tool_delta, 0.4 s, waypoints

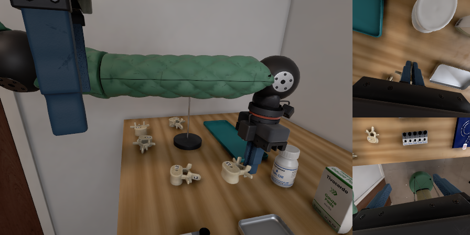R -93 48 178, 0 100 0, 36 0 -93, 110. L 180 274 387, -8 100 -2, 29 0 -96, 6. Camera 337, 1 37 93, 100 -2 0

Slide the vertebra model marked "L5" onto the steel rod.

R500499500500500500500 L460391397504499547494
